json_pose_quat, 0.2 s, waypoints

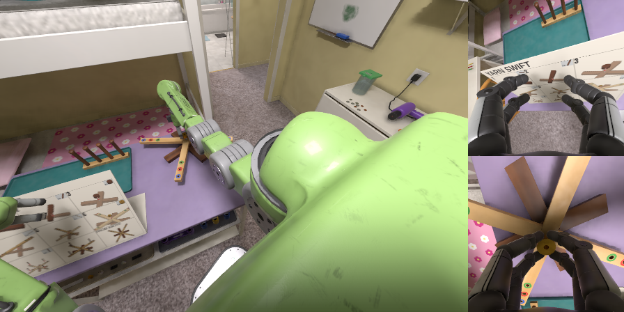R 685 -360 101, 0 0 -100, -89 46 0, 3, tips 18 -10 145, 18 9 147, -18 12 146, -18 -10 147. L 600 193 295, 57 0 -82, -54 -75 -38, 56, tips 18 36 146, 18 -36 146, -18 -36 146, -18 36 146. Base. Head -50 52. Camera 83 -59 703, 39 -47 -79, -77 -64 0
{"right": {"position": [0.685, -0.360, 0.101], "rotation": [0.001, 0.520, -0.854, -0.002], "gripper": 0.003, "thumb": [0.018, -0.010, 0.145], "index": [0.018, 0.009, 0.147], "middle": [-0.018, 0.012, 0.146], "ring": [-0.018, -0.010, 0.147]}, "left": {"position": [0.600, 0.193, 0.295], "rotation": [0.107, -0.893, 0.337, -0.280], "gripper": 0.056, "thumb": [0.018, 0.036, 0.146], "index": [0.018, -0.036, 0.146], "middle": [-0.018, -0.036, 0.146], "ring": [-0.018, 0.036, 0.146]}, "base": [0.000, 0.000, 0.000], "head": [-0.876, 0.908]}

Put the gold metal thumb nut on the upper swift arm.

{"right": {"position": [0.685, -0.362, 0.101], "gripper": 0.000, "thumb": [0.017, -0.006, 0.143], "index": [0.020, -0.003, 0.142], "middle": [-0.016, 0.003, 0.142], "ring": [-0.016, 0.002, 0.142]}}
